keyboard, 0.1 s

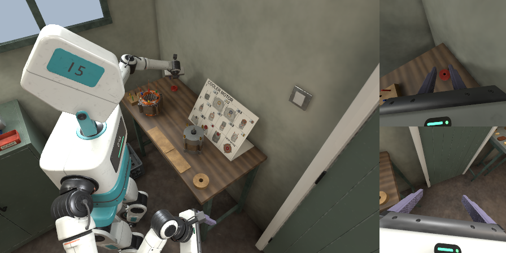R 87 869 252, 61 79 4, 6 0 -100, 128. L -115 991 1400, -11 76 64, 99 0 17, 40. Camera 1891, 0 73 68, 100 0 0

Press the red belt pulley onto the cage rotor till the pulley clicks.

L> a1 f15 w4
